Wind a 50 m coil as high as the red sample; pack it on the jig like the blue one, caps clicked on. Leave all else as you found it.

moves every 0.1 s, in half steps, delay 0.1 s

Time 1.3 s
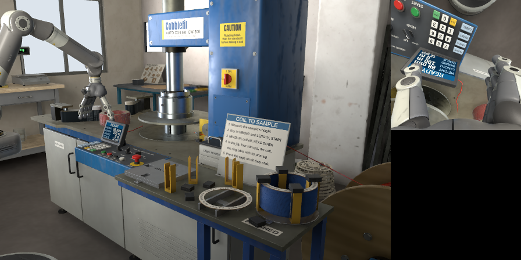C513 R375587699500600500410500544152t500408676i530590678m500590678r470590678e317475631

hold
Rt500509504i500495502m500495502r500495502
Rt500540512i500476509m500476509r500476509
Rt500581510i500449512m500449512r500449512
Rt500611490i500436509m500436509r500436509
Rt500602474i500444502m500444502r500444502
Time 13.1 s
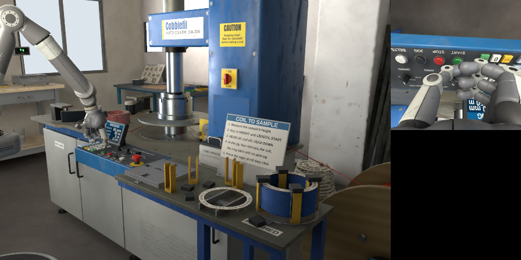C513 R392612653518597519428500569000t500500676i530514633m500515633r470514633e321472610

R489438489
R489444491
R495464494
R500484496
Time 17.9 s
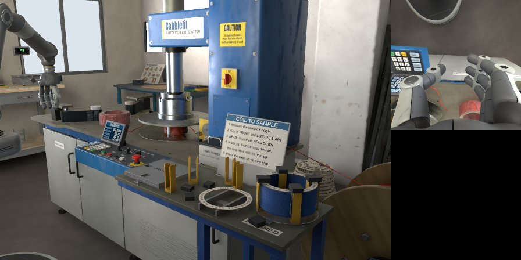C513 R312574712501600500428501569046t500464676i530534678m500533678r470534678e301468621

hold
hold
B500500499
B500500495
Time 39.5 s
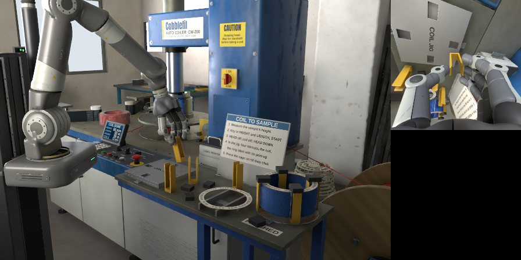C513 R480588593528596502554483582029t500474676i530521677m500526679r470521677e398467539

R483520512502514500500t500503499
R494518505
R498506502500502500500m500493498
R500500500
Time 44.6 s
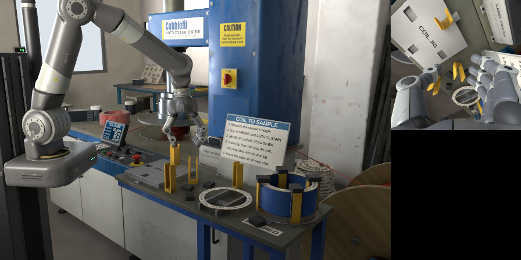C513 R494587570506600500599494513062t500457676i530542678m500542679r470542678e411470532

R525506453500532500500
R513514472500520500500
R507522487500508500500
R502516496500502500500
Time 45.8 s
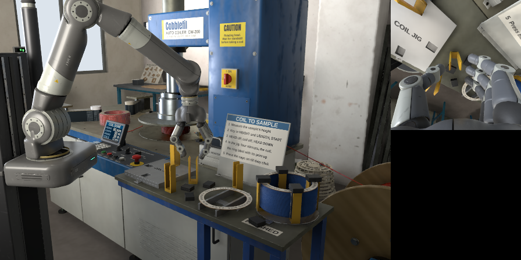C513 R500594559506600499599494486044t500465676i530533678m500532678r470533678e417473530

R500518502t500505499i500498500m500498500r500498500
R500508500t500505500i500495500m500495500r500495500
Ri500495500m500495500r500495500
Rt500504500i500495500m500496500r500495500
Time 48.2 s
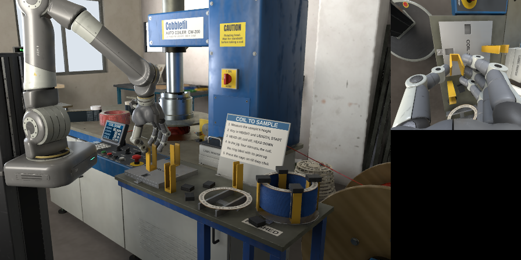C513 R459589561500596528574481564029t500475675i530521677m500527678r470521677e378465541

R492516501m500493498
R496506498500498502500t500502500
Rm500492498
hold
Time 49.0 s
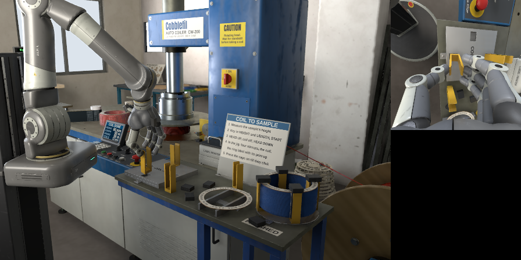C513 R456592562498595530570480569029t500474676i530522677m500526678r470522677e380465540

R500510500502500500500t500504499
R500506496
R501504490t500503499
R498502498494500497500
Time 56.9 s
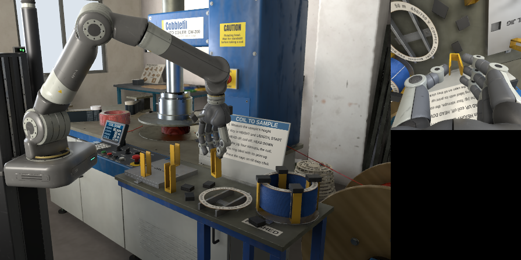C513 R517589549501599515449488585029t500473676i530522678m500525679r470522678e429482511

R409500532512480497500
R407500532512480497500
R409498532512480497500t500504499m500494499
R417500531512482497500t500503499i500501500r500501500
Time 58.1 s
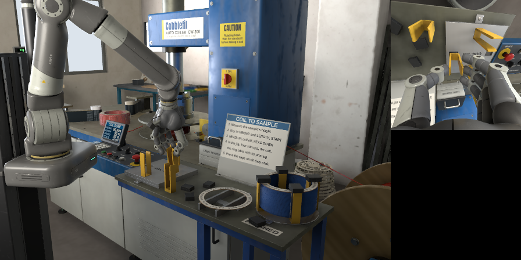C513 R480592562501596530427481566029t500473676i530522678m500525679r470522678e402469517

R500506500504500498500
R500512502506500495500
R500512500
R500508498
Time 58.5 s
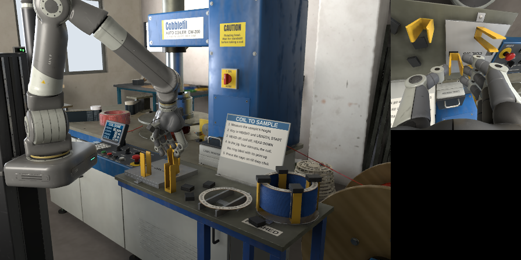C513 R480593562503595532427480565029t500473676i530522678m500525679r470522678e402470516

R500506496
R499502492498500500500
R502500502488500503500
R506500515480500504500
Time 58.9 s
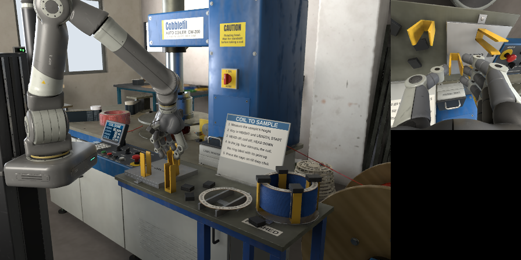C513 R480594561503595530427481565029t500473676i530522678m500525679r470522678e403470515

R507504525476500504500
R504504524476500504500
R504506522478500504500
R504508520484500504500
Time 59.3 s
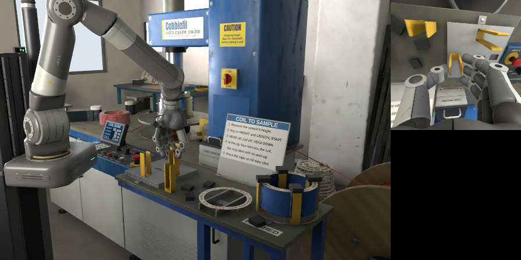C513 R481595566499599514427490568029t500473676i530522678m500525679r470522678e408470520

R501508514490500501500t500505499
R501508506494500501500
R498504502
hold
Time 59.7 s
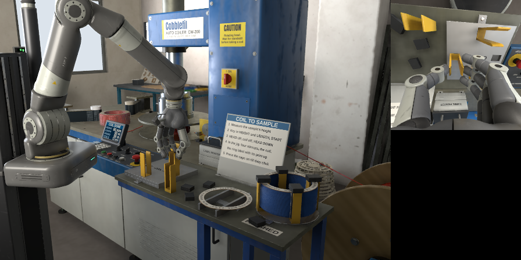C513 R482597568497600506427494568028t500473676i530522678m500525679r470522678e413472522

hold
Rt500502499m500495499
Rt500501500m500498500
Rt500499500i500501500m500501500r500501500
Rt500498500i500503500m500502500r500503500
Rt500496500i500504500m500503500r500504500
Rt500495500i500505500m500504500r500505500
Rt500488500i500513500m500511499r500513500
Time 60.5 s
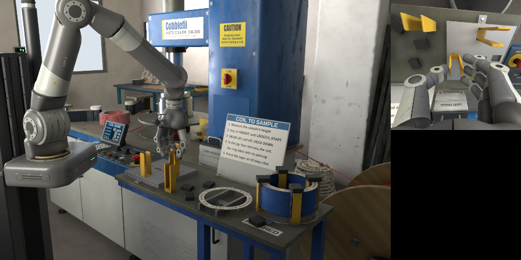C513 R482597568497600506427494568033t500471676i530524678m500528679r470524678e413472522

Rt500486500i500516500m500513499r500516500
hold
Ri500507500r500507500
hold
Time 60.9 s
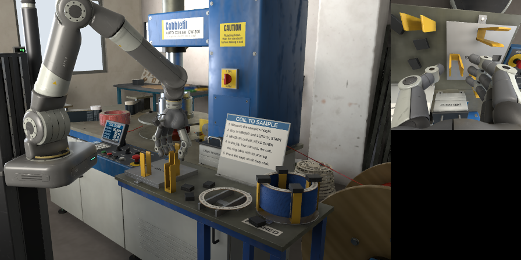C513 R481597568497600507427494568058t500459676i530539678m500540678r470539678e413472522

hold
R500498500
R500486500
R500470500
R500456498
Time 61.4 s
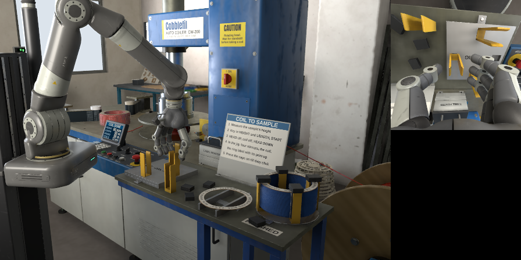C513 R481596568497600507427494568062t500456676i530541678m500542678r470541678e412472523

R499454490
R498470466498502502500
R498488438498504502500
R495498418498504502500
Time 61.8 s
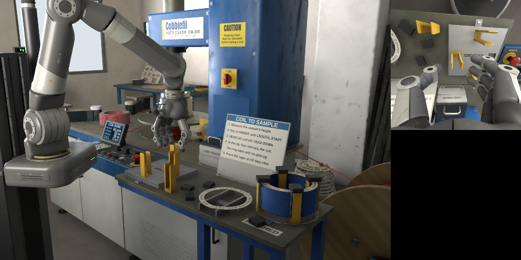C513 R481587565497600506428494569062t500456676i530541678m500542678r470541678e405469525

R492502408498504502500
R495502410
R496506424498502502500
R497516452
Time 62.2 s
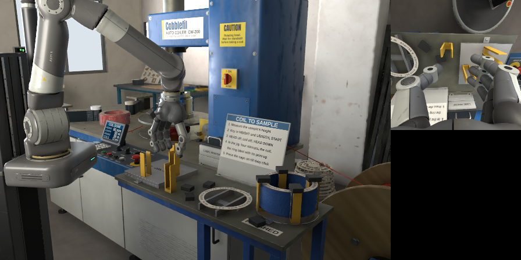C513 R480587546497600506430493571062t500456676i530541678m500542678r470541678e399468524

R498522478
R499514492
hold
hold
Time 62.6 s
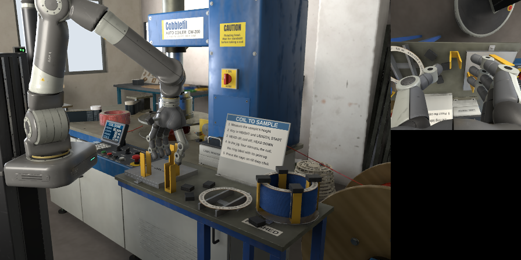C513 R480591539496600505430493571062t500456676i530541678m500542678r470541678e401468522

R500508502t500504500i500496500m500496500r500496500
R500516502498500500500t500512500i500489500m500488500r500489500
R500526500t500512500i500488500m500488500r500488500
R500532500t500512500i500489500m500488500r500489500
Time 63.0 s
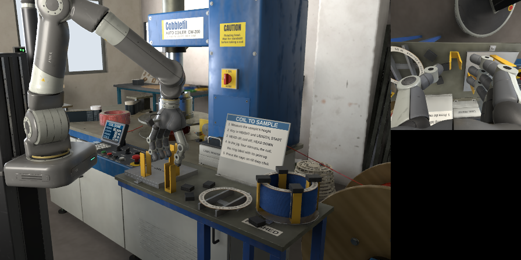C513 R480592539495600504430494571055t500460676i530537678m500538678r470537678e402469521

R500528502t500502499i500501500m500499500r500501500
R500520500t500505499i500499500m500498500r500499500
Rt500504500i500497500m500497500r500497500
R500502500m500495500
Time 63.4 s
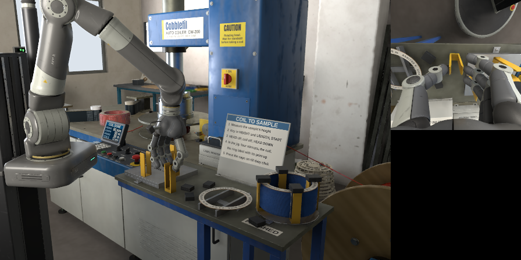C513 R480598539495600504430494571037t500469676i530531678m500529678r470531678e406470518

Rt500504500i500496500m500495500r500496500
Rt500500501i500496500m500499500r500496500
Rt500503499i500499500m500498499r500499500
Rt500508497i500498499m500496498r500498499
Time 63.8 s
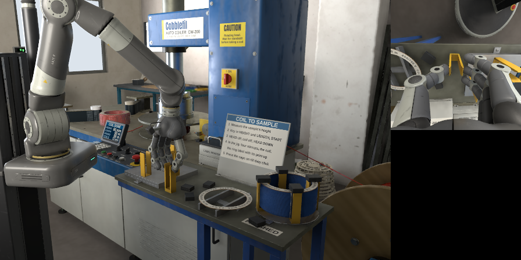C513 R480599539496600504430494571030t500472676i530525678m500526678r470525678e406470518

Rt500512496i500497499m500494498r500497499
Rt500510497
Ri500497499m500491498r500497499
Rt500508498m500489498e500502484
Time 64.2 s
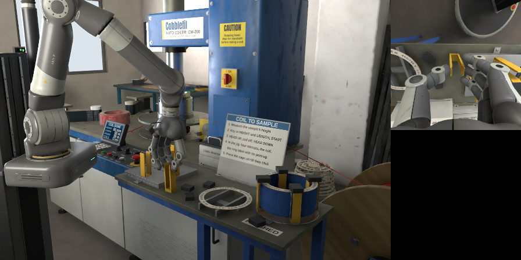C513 R480599539496600504430494571028t500476675i530522677m500528678r470523677e406470518

Rt500507498i500498500r500498500e501506472
Rm500488497e503506468
Re502508466
Rt500506499m500490498e504510463
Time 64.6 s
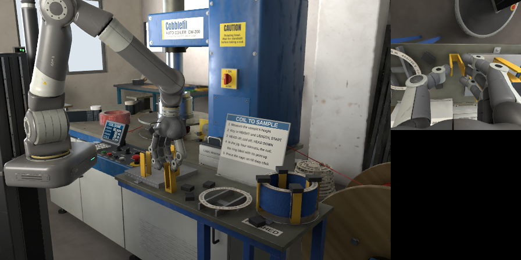C513 R480599539496600504430494571028t500477675i530520677m500528679r470520677e406471514

Rt500505499i500501500m500491498r500501500e504512463
Rt500504499e504514461
Rt500503499m500492498e506516459
Ri500501500r500501500e506516457
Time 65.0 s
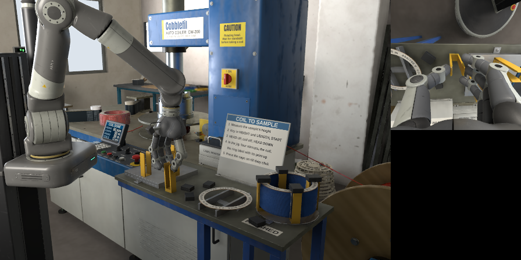C513 R480599539496600504430494571028t500476675i530521677m500528679r470521677e407474505

Rt500502500i500501501r500501501e507520455
Rm500491498e507522453
Rt500503499e509524453
R500494500m500493498e502518464
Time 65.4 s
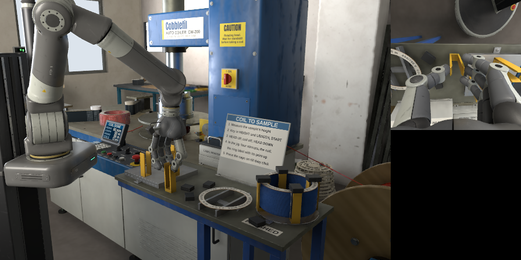C513 R480599539496600504430494571029t500475676i530522677m500527679r470522677e409478496

R500478500t500503499i500501500m500494499r500501500e491504487
R500452500e474488505
R500422502
R500406500m500494498
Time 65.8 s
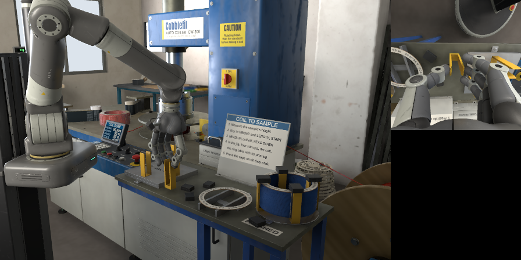C513 R480593539496600504430494571029t500474676i530523678m500527679r470523678e407479492

R498406502
R492422515502498500500
R480450538506498499500m500493498
R466474562510500499500
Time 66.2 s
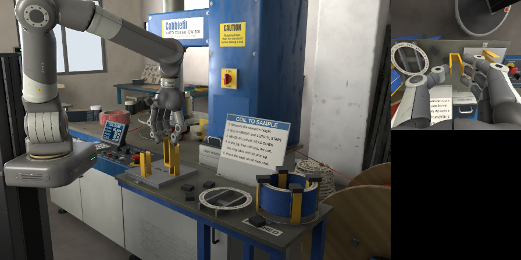C513 R479573540497600505430494571029t500474676i530523678m500527679r470523678e397474496

R456488579512500499500t500504499
R451494588514498499500
R449496590514498497500
R451500590516498496500
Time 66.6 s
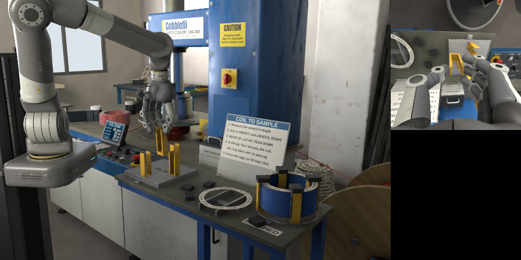C513 R470569557498599513429490570029t500474676i530523678m500526679r470523678e393474495

R449504592516498498500e501504492
R449506590516498498500e504500500
R451508588516498498500e506500501
R459518573514498499500
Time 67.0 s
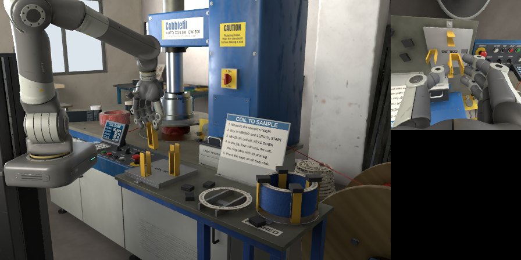C513 R459570577500597523428485568029t500474676i530523678m500526679r470523678e392475494

R475540547
R488560523506500499500
R497576508
R500576500e523492530
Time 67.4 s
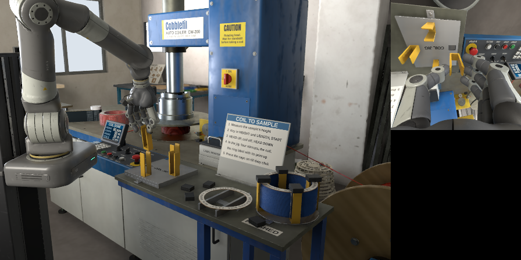C513 R453578589501596528427481566029t500474676i530523678m500526679r470523678e395474497

R500558498e517492528
R500536498e512496517
hold
hold
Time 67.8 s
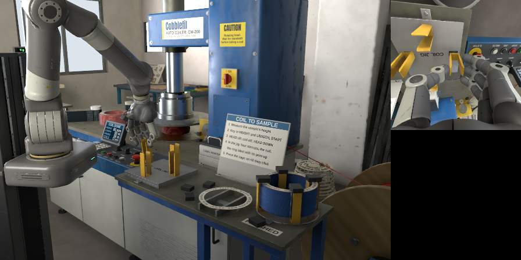C513 R452591589501596529427480566029t500474676i530523678m500526679r470523678e400472503

R502500500
hold
R500500500
R500502500502500500500
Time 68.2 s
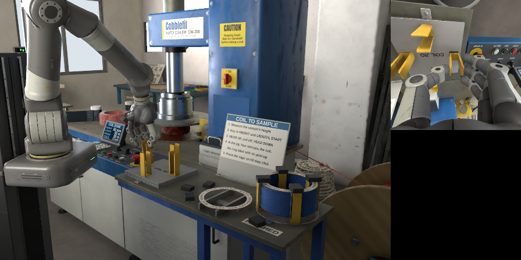C513 R453592589501596530427480566029t500474676i530523678m500526679r470523678e400472503

R500510500504498500500
R500514498506498499500
R500512498
R500506496
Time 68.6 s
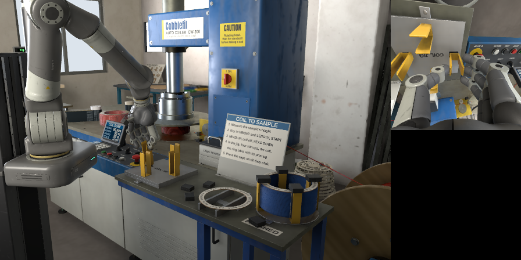C513 R453594589501595532427479565029t500474676i530523678m500526679r470523678e401473501

R499504494
R502502496494500501500
R503500508484500504500
R504500520478500504500e507478582
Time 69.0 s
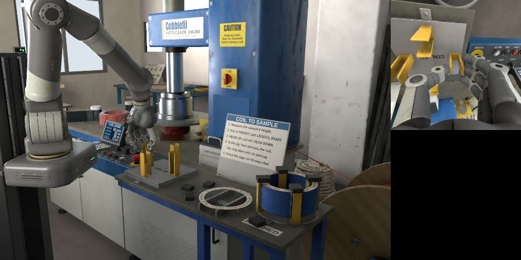C513 R453595588501595531427479565029t500474676i530523678m500526679r470523678e402473502

R504502522480500504500e501480586
R504502516482500504500e507488568
R504504516484500504500e521498546
R504508518486500503500e532504533
